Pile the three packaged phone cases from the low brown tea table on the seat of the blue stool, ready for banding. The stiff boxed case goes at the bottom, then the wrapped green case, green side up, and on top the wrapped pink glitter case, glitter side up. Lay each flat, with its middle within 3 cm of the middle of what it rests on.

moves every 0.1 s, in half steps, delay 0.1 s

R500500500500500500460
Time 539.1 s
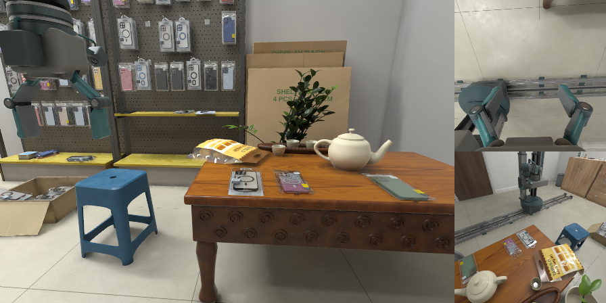C515 R443514329500600500600500491096e423462314

R504502503501500496460
R509504507502502490460
R516506515501502480500
R525510524501502470460
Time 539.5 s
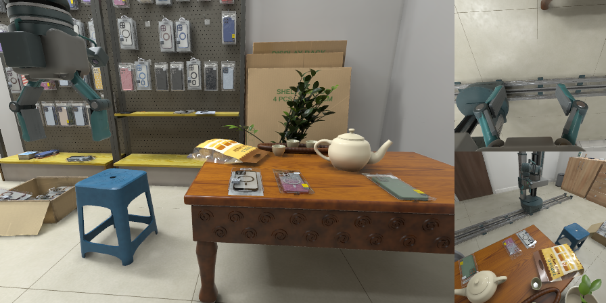C515 R444514329503600500599497490084e423462314

R532512531502502460466
R537514534503502454500
R539514537504500452500
R540516539506498452500
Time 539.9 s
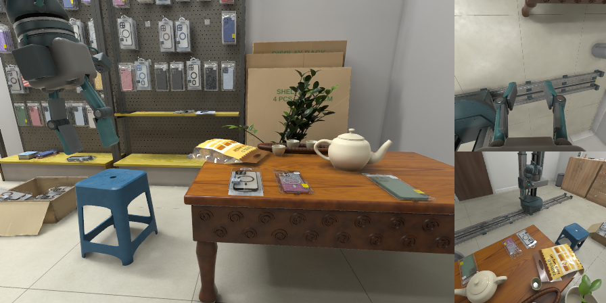C515 R449517334525597501596475489046e417465317

R540516541506494452500
R542516541506492452500
R542514543506490450500
R544516543507488453500
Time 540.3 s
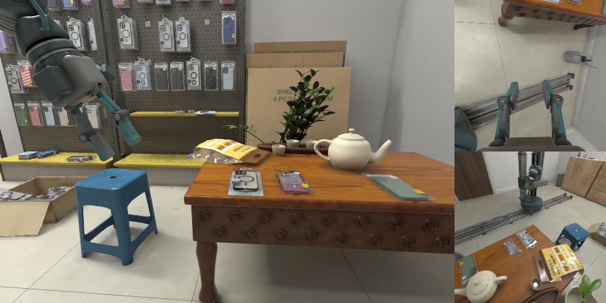C515 R456519341550586505586450491044e410472321

R543516545507486453500
R543516547507484455500
R545518548507482455500
R545518548507478457500
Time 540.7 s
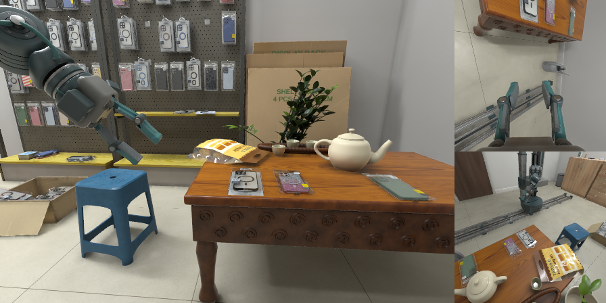C515 R463522348569572511572431494044e406482323

R547520550509474459500
R546520552508472461500
R548520554508470463500
R550522556508468465500
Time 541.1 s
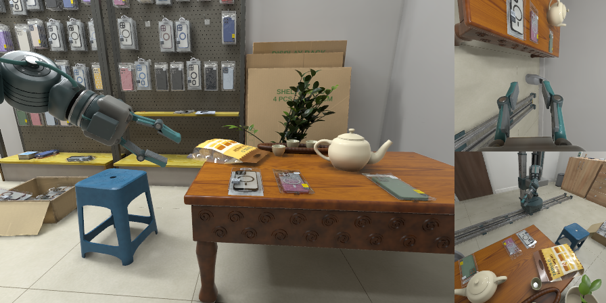C515 R472525357583550526552414500044e407493324

R550524556507464467500
R551524559507462469500
R549526560506460473500
R551528561506458477500
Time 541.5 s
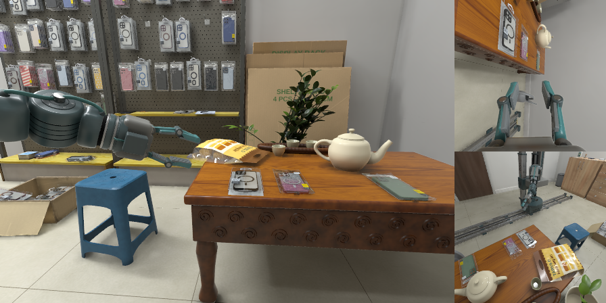C515 R480529367584532545534406505044e414505324

R551528561503456480500
R553528561503454482500
R553530563500454486500
R553534561500452490500
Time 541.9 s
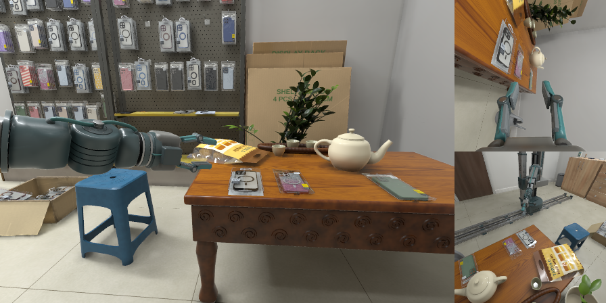C515 R488533376575522562521403509044e427514324

R551534563497452491500
R551534561495452493500
R551532561493452495500
R551534559490452498500
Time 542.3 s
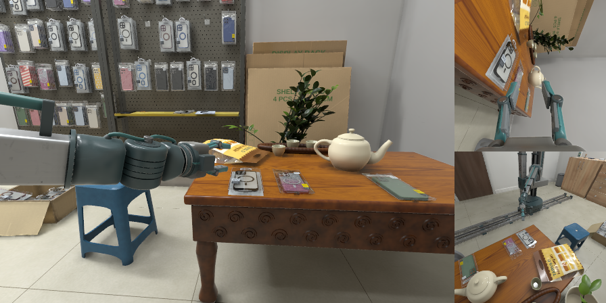C515 R498539387554520582511402516044e445521326

R551534559490452500500
R551536559487452504500
R550534556485454504500
R546532552485458506500
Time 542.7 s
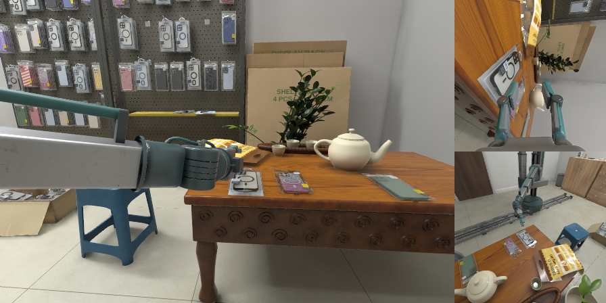C515 R507545397529525592506403525044e467525331

R538526544485464506500
R529520533489474504500
R519512519491484503500
R511506510496492501500
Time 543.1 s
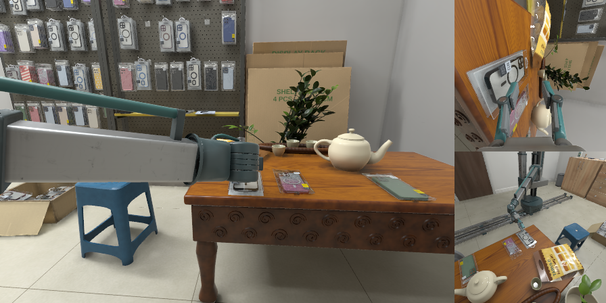C515 R513549404510533594503406533044e485525338

R504502503
hold
R500500500
hold
R500502500
R499512504
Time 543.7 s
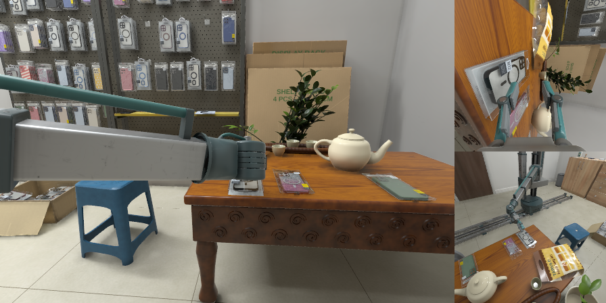C515 R514550405508534594503406534044e488525339

R501522506
R501530508
R501534508
R501530506
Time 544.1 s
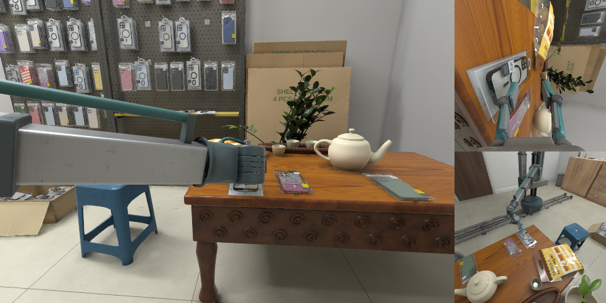C515 R514552406508534594503406534044e488527340

R502522502
R499512492
R499508480
R497504465
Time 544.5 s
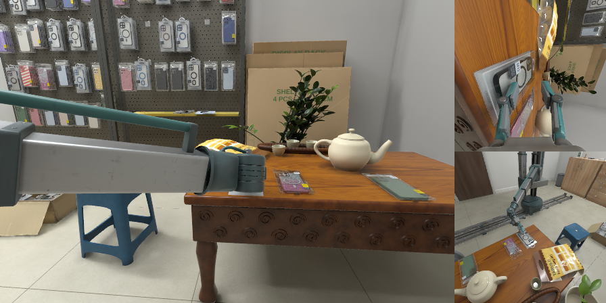C515 R514556406508534594503406534043e489531340

R496502459
R496502461
R497498469
R498484477502500500500
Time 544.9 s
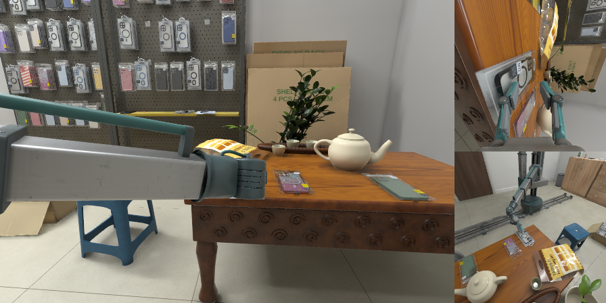C515 R513557401508534594503406534043e488531335

R498470473506500499500
R497468445516500499500
R494480410527500498500
R491506389537500498500
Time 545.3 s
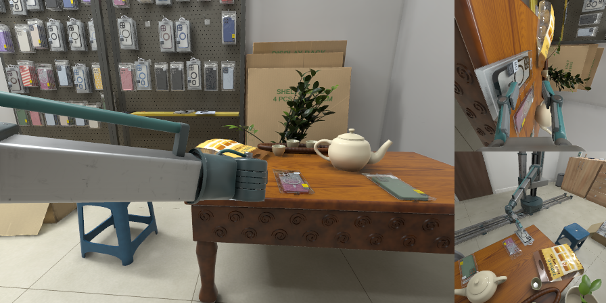C515 R513553395508531595502405531044e487530330

R493532394541500496500
R494564432541500496500
R500584476533500497500
R502572514522500499500
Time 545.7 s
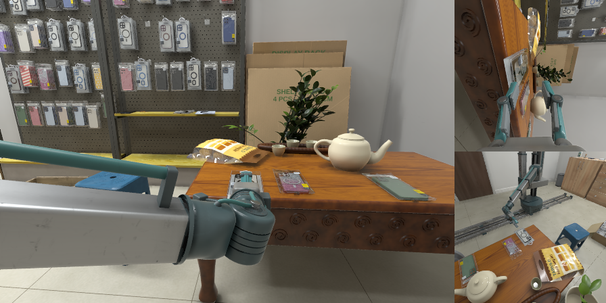C515 R512555379508513599501401513044e485543312

R505544535
R502518541
R503508535
R501502522
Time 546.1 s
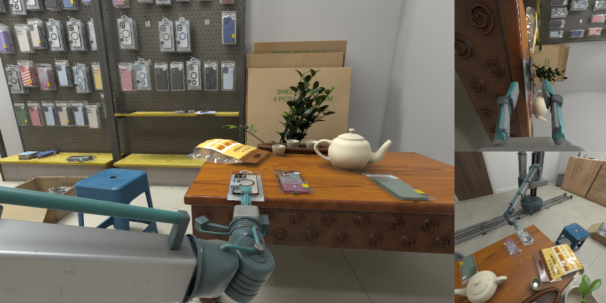C515 R512566382508500600500400500044e486557316

hold
hold
hold
R500500500500500500468
hold
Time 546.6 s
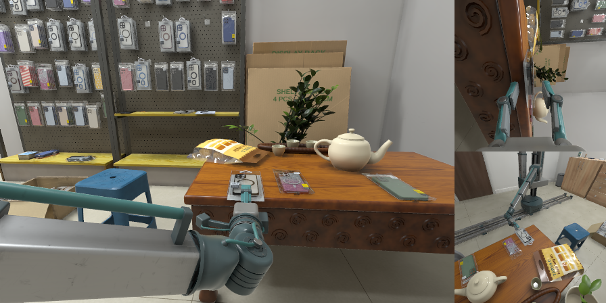C515 R512566385508500600500400500044e486557318

hold
hold
hold
hold
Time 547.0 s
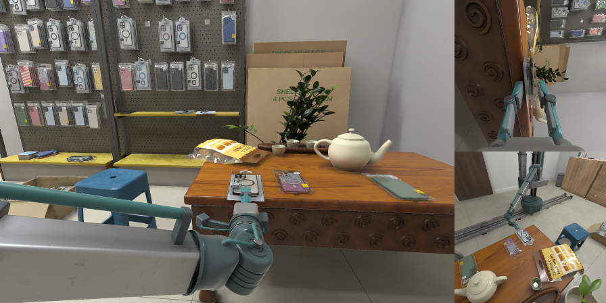C515 R512566385508500600500400500028e486557318

hold
hold
R500486500500500500496
R500472500
R500450500
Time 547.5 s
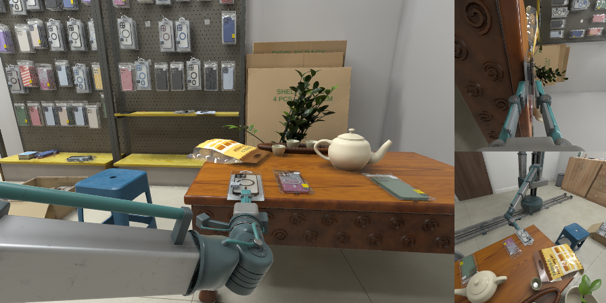C515 R512566385508500600500400500015e486557318

R500438500
R500440500
R500450500
R500470500
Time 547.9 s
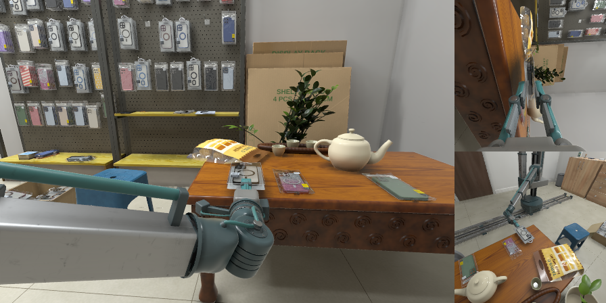C515 R512558385508500600500400500015e486548318

hold
hold
hold
hold
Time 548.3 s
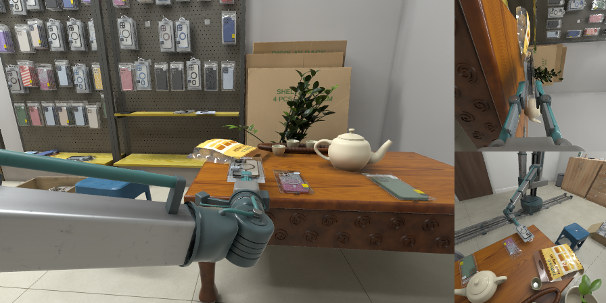C515 R512553385508500600500400500015e486545318

R483494507
R463488516
R431476530500502498500
R407468538500504498500
R385464547
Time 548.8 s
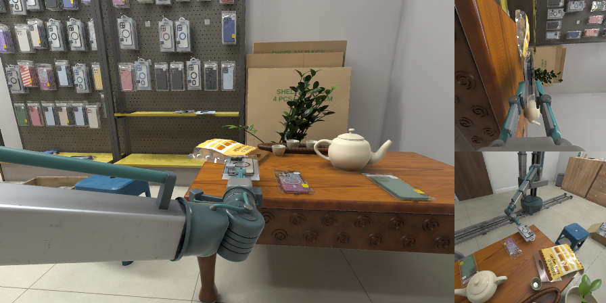C515 R507552387509500600500400500015e481544320

R374466551502504500500
R368470554
R366476556502504500500
R366482556
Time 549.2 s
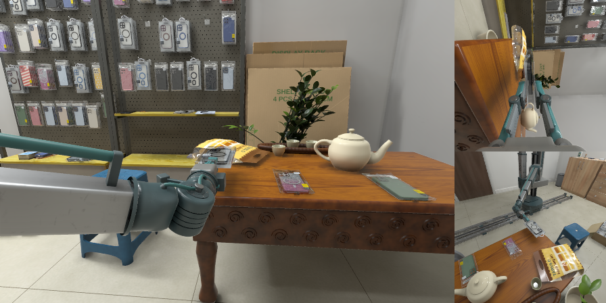C515 R487546396511500599500400500015e461538326

R366488556500504500500
R366494556
R366500554500504500500
R366506554
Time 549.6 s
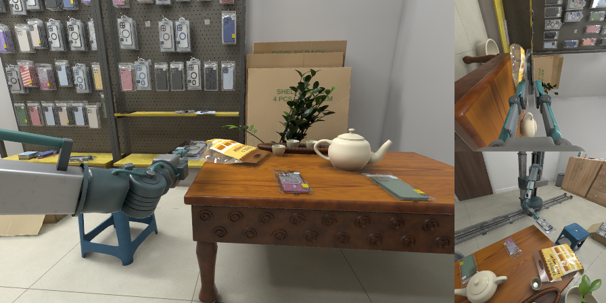C515 R465544405513500599500400500015e439536334

R364512553500502500500
R366518556500502500500
R366522556500504500500
R368528554
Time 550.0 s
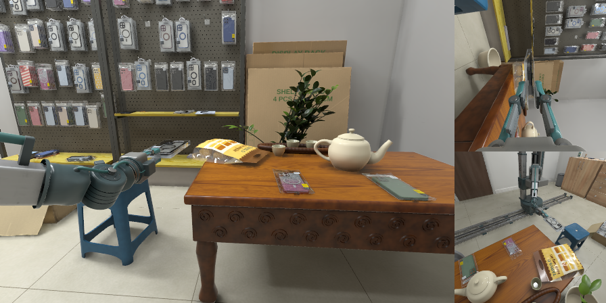C515 R442545414515500599500400500015e418536341

R368534554500502500500
R368536554500502500500
R368538554500502500500
R368538552500504500500
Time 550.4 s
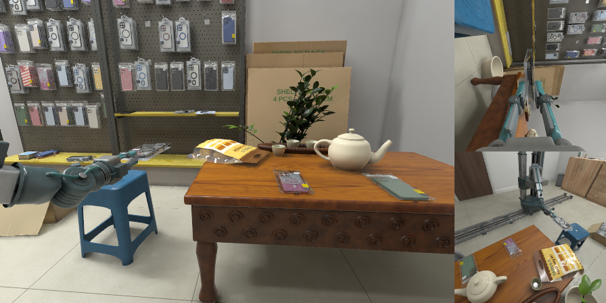C515 R420550424517500598500400500015e398541349

R370538554
R370538554500502500500
R370540554500502500500
R370542552500504500500
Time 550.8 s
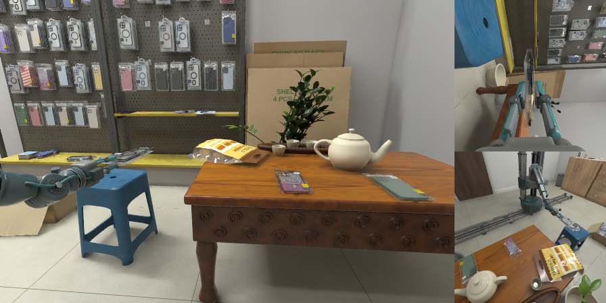C515 R399557433520500598500400500015e378546357

R374548551
R385562547
R403570539500502500500
R433568528
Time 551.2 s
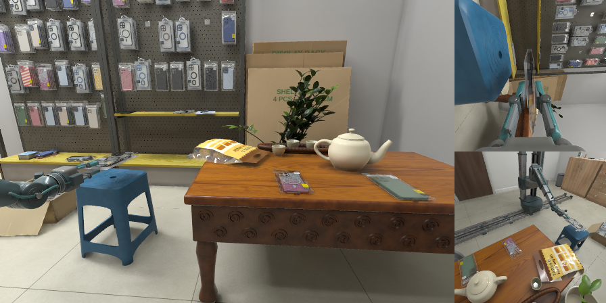C515 R378565442522500598500400500015e360553365

R461558516
R485536508
hold
R498506500
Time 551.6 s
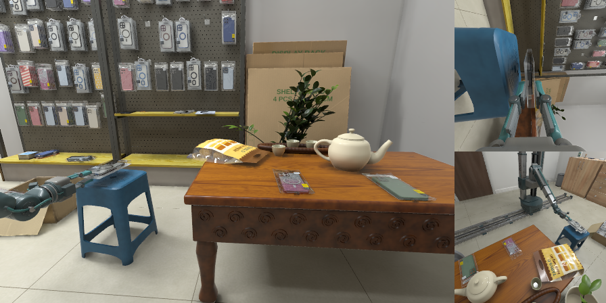C515 R369574446522500597500400500015e352562369

hold
hold
R502514500
R504528503500502500500
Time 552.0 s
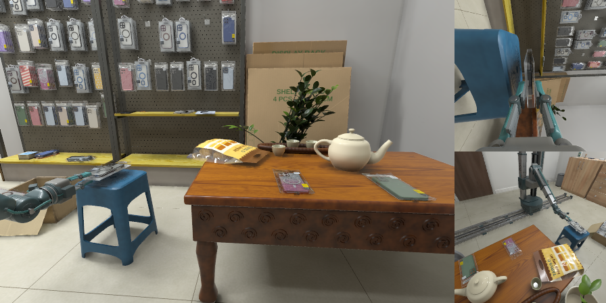C515 R368576446522500597500400500015e352563369

R504538503
R502536502
R502532500
R500526500
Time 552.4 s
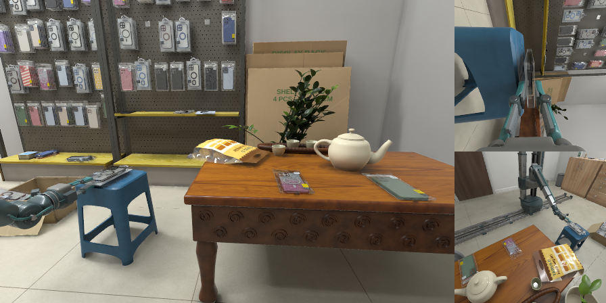C515 R369581446523500597500400500015e352567370

R500516500
hold
hold
hold
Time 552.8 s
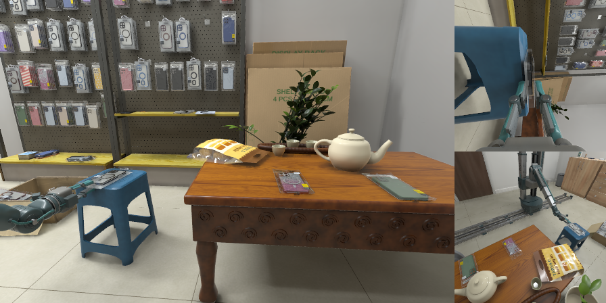C515 R369584446523500597500400500015e352570370

R500500500500500500517
hold
hold
hold
hold
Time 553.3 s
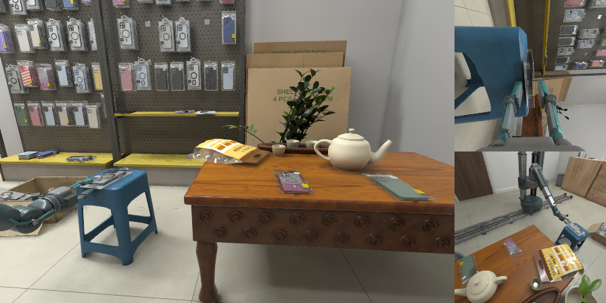C515 R369584446523500597500400500030e352570370

hold
R499500492
R495500479
R491490464
R489470452
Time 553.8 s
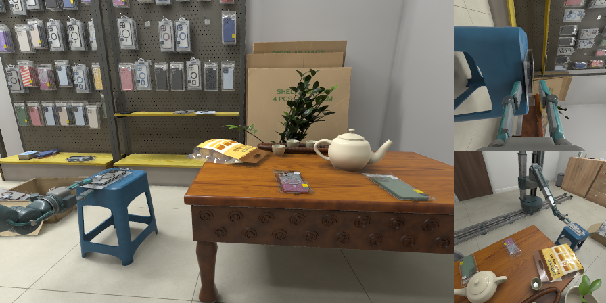C515 R369584444523500597500400500033e352570369

R491440454
R493410470
R496390487
R498380498
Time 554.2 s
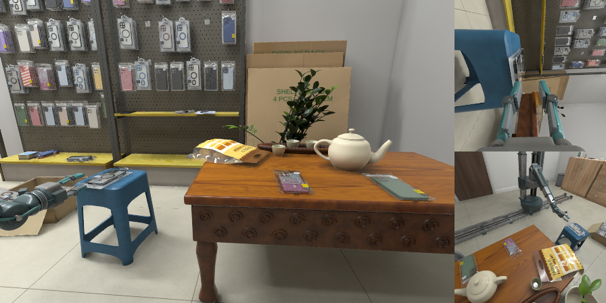C515 R367573438523500597500400500032e350563362

R500380498
R500388498
R500406498
R500430500
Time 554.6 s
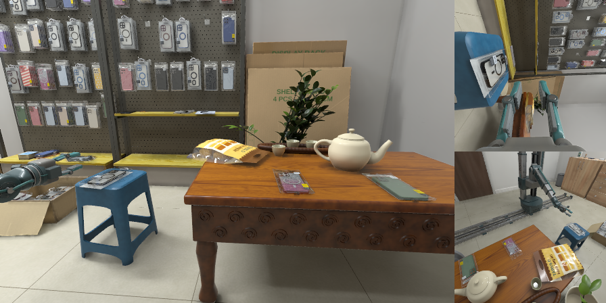C515 R367554437523500597500400500032e350545360

R500456500
R500478500
hold
hold
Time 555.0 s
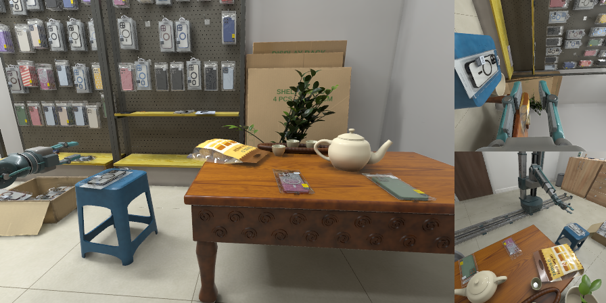C515 R367547437523500597500400500032e350537360

hold
B500498500
B500492500
B500483500
B500473500
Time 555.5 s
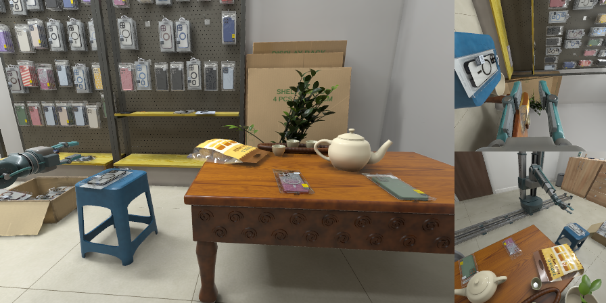C515 R368546437523500597500400500032e351537359

B501464500
B501456500
B500450500
R500498500 B500444500
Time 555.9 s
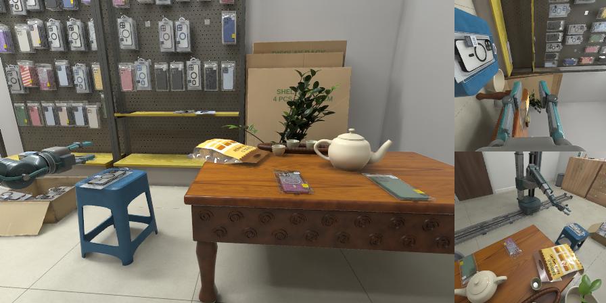C515 R380547437523500597500400500032e365537358

B501439499
B501434499
B500431500
B500430500
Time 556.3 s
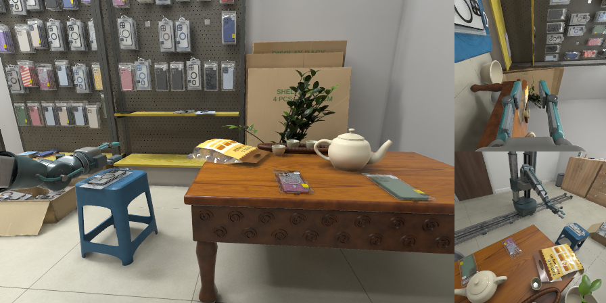C515 R409547434523500597500400500032e391537356

B501430500
B501431500
B501432500
B501436499
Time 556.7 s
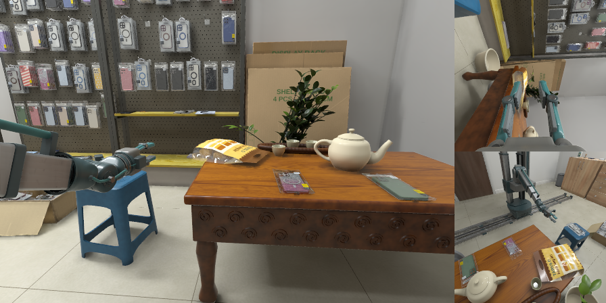C515 R439547431523500597500400500032e421537353

B501440499
B500446500
B500452500
B501459500
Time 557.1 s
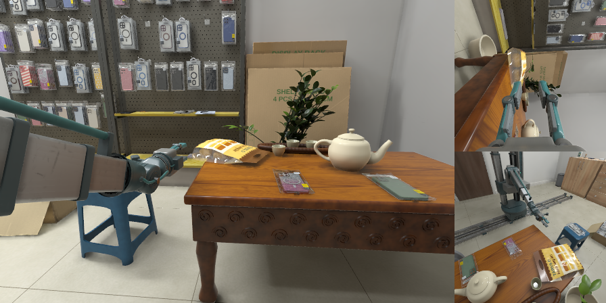C515 R462546429523500597500400500032e448537351

B501467500
B500476500
B500486500
B500494500
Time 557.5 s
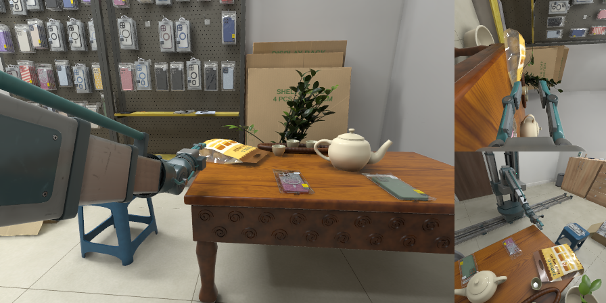C515 R479546428523500597500400500032e462537350

hold
hold
hold
hold
